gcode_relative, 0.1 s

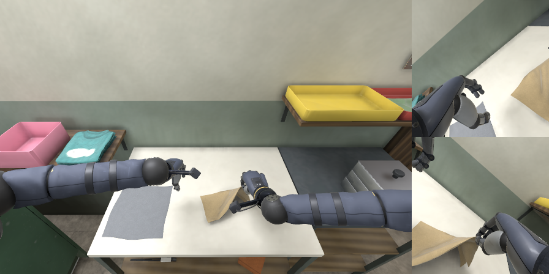R 549 -147 125, 37 5 -93, 92 11 37, 0, tips 16 48 122, 18 59 126, 3 47 121, -10 43 56, -22 42 51. L 548 97 163, 4 -5 -100, -99 9 -4, 42, tips 15 -18 124, 24 -75 125, 6 -75 125, -10 -40 66, -21 -39 60. Base. Head 0 40. Camera 135 0 722, 77 0 -64, 0 -100 0

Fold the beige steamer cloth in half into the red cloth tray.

T1 G91 G1 X-4.3 Y-3.1 Z-2.4 A0.2 B0.0 C-0.5 S0.0
T2 G91 G1 X0.0 Y0.0 Z0.0 A0.0 B0.0 C0.0 S42.3
